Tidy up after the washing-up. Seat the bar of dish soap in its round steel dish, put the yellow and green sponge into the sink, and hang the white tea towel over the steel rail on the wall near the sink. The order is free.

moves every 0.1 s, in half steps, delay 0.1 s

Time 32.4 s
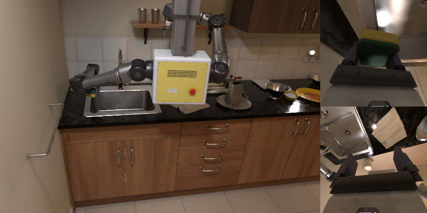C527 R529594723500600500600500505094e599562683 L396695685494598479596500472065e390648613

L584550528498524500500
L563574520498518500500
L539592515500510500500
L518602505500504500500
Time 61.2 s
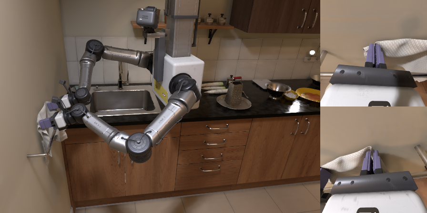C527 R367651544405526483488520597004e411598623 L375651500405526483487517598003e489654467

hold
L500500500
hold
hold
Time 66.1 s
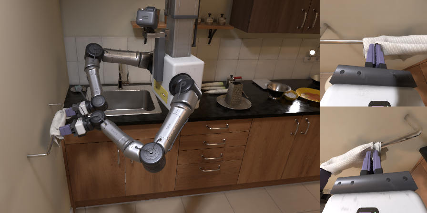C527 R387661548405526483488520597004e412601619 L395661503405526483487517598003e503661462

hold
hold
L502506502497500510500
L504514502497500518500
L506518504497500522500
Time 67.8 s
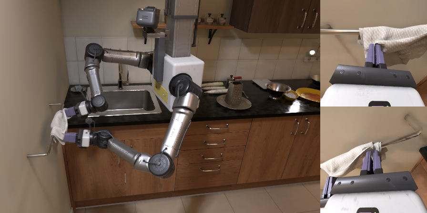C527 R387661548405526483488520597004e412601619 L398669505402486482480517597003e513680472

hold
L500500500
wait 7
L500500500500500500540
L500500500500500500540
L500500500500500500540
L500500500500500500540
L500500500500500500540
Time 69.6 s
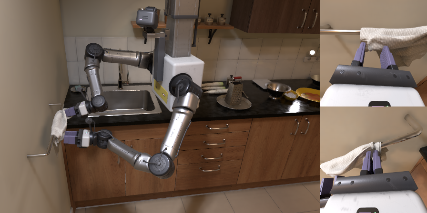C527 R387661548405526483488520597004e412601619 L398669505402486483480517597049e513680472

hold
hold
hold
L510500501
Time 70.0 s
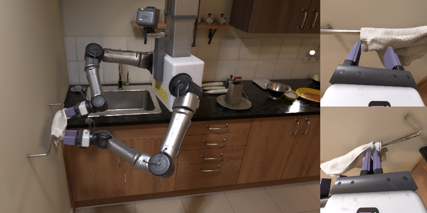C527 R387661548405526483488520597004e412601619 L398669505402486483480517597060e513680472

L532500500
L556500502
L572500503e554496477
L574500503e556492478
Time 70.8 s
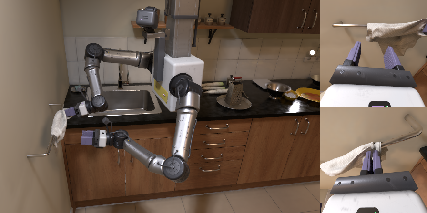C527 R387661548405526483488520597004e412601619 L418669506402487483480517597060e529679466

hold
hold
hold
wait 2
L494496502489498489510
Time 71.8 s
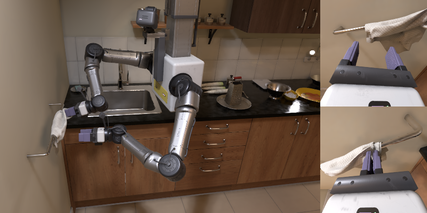C527 R387661548405526483488520597004e412601619 L414666507402504482486546588070e522672461

L478482507458504463500e448438475
L478480507458506463500e447438481
L478480507458508465500e449438485
L480482507460510465500
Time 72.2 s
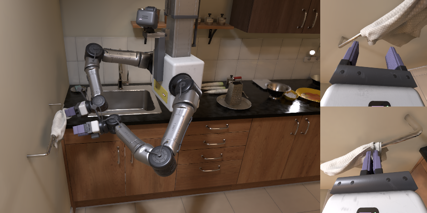C527 R387661548405526483488520597004e412601619 L410662508404521483503570571070e510659457

L480482507460514463500
L480482507460516463500
L480480507462518463500
L480480507462520465500
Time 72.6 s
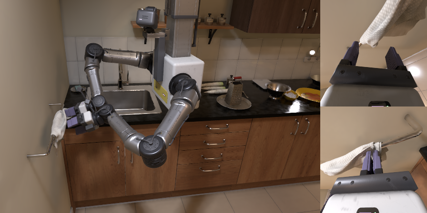C527 R387661548405526483488520597004e412601619 L405658509410541484530583546070e501645456

L480482507464522466500
L478486507466524466500
L472490504470524470500
L464508500479516479500
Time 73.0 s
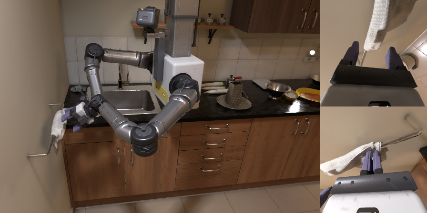C527 R387661548405526483488520597004e412601619 L400655511420558486556581517070e492633457

L458524495491508487500e471490518
L458530495496504496500e479502515
L466526494e485510513
L482516497e491506507
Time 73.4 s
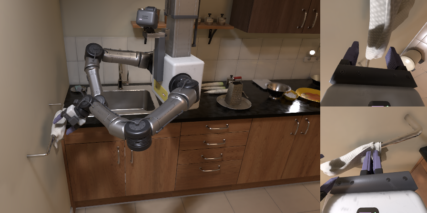C527 R387661548405526483488520597004e412601619 L391661509423562486561579511070e487633461

hold
L500500500
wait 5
L500500500500500500460
L500500500500500500460
L500500500500500500460
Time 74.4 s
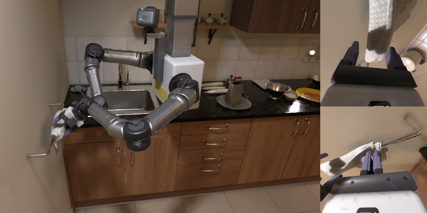C527 R387661548405526483488520597004e412601619 L391661509422561486560579511069e487633461

hold
L500500500500500500460
L500500500500500500460
L500500500500500500460
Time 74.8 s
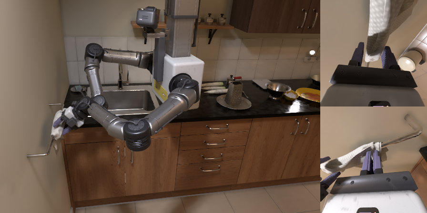C527 R387661548405526483488520597004e412601619 L391661509422561486560579511033e487633461

L500500500500500500490
L500500500500500500490
L500500500500500500490
L500500500500500500493
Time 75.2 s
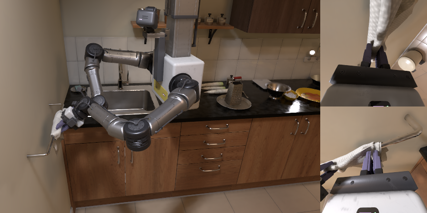C527 R387661548405526483488520597004e412601619 L391661509422561486560579511008e487633461

hold
hold
hold
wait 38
L504508502499504512500
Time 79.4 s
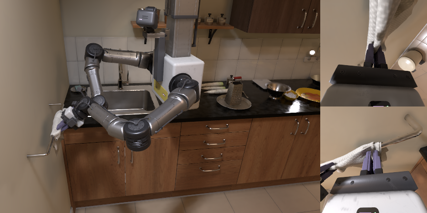C527 R387661548405526483488520597004e412601619 L391661509422561486560579511006e487633461

L508514503498506524500
L512520505496508528500
L510518505496508530495
L508518505496508532500
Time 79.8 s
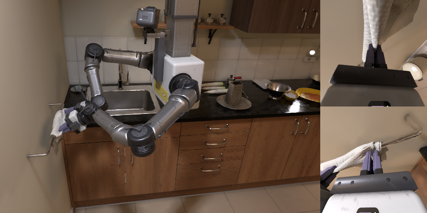C527 R387661548405526483488520597004e412601619 L393665510411545489544589506004e493641459

L508518505496508532500
L506518504496508530500
L502518504498508528500
L498518504498506526500
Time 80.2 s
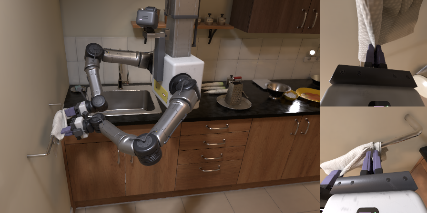C527 R387661548405526483488520597004e412601619 L394669511403522495522598502002e499651459

L496518504498506526500
L494520504498506526500
L494520504498506526500
L494518502498506524500
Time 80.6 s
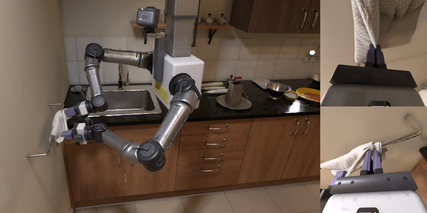C527 R387661548405526483488520597004e412601619 L392673512400503499503600501002e502662463

L492518499498506524500e513542521
L492518499498506524500e511540523
L494518502499504522500
hold
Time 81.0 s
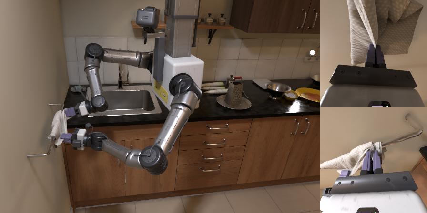C527 R387661547405526482487520597004e412601619 L391676513401488503488599500002e504670468

L500506498500500504500
hold
hold
hold
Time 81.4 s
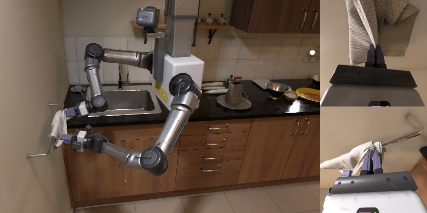C527 R387661547405526482487519597004e412601619 L391676513401486503486599500002e505672468

hold
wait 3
R498498504498502500540
R498498504498502500540
R498498502500502500540
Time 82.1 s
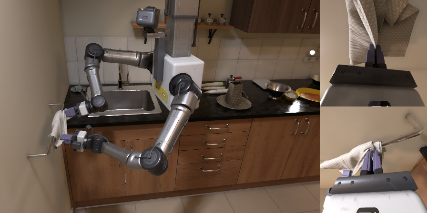C527 R387661547405527482487520597007e411601619 L391676513401486503486599500002e505672468

R500498500500500500540
R500500500500500500540
L500498500
hold
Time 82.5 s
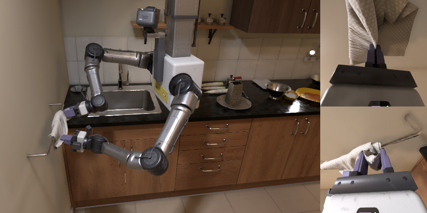C527 R387661548405527483488520597043e411601619 L391677513401486503486599500002e505672468

hold
hold
hold
R506498502
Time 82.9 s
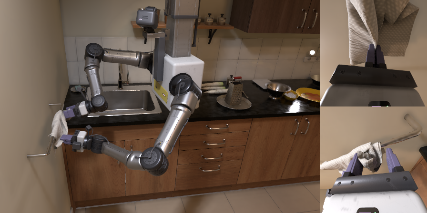C527 R387661548405527483488520597060e411601619 L391677513401486503486599500002e505671468

R527496514
R550492525
R568490534
R572488537
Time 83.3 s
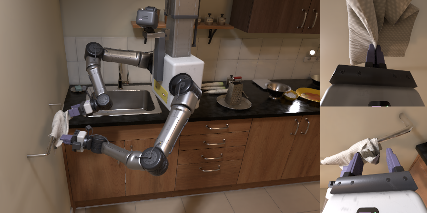C527 R399659554405527483488520597060e412599620 L391677513401486503486599500002e505671468

R562490532e509478489
R545492523e511470483
R523496512e509480485
hold
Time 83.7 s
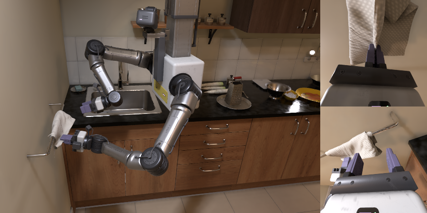C527 R407658558405527483488520597060e413595618 L391677513401486503486599500002e505671468

hold
hold
R500500500
hold
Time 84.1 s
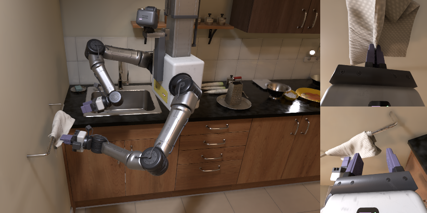C527 R407658558405527483488520597060e413595618 L391677513401486503486599500002e505671468

hold
hold
hold
hold
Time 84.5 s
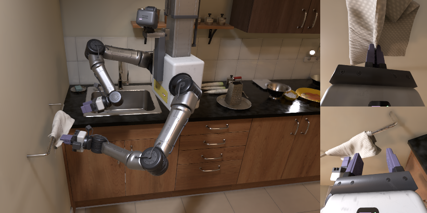C527 R407658558405527483488520597060e413595618 L391677513401486503486599500002e505671468

hold
hold
hold
hold
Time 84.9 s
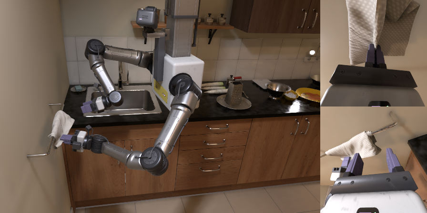C527 R407658558405527483488520597060e413595618 L391677513401486503486599500002e505671468

hold
hold
hold
hold
hold
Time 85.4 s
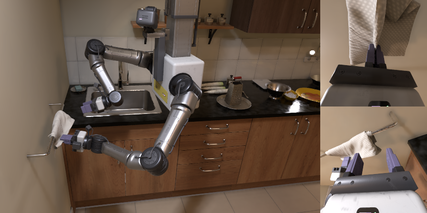C527 R407658558405527483488520597060e413595618 L391677513401486503486599500002e505671468

hold
hold
hold
hold
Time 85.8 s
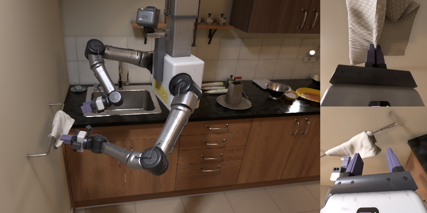C527 R407658558405527483488520597060e413595618 L391677513401486503486599500002e505671468

L500500500500500500540
L500500500500500500540
L500500500500500500540
L500500500500500500540
L500500500500500500540
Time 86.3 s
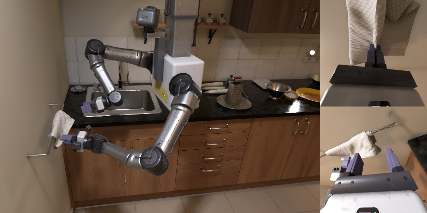C527 R407658558405527483488520597060e413595618 L391677513401486503486599500013e505671468

L500500500500500500532
hold
hold
hold
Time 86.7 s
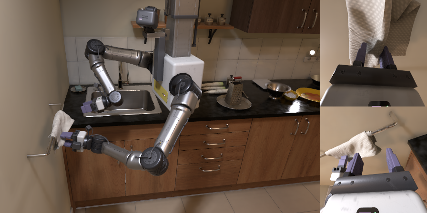C527 R407658558405527483488520597060e413595618 L391677513401486503486599500045e505671468

hold
L506500498
L532502498
L562506496
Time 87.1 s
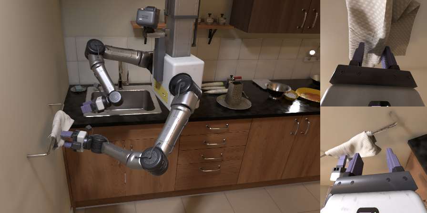C527 R407658558405527483488520597060e413595618 L392676512401486503486599500045e507671467

L587508494
R502500500 L593506492e570494466
L578506495e560492474
L556504498e543494483
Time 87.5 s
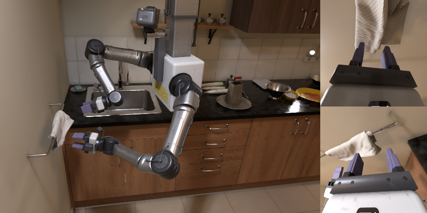C527 R407658558405527483488520597060e413595618 L410678511401487503487599500045e521671461

L528502500
L506500498
hold
hold
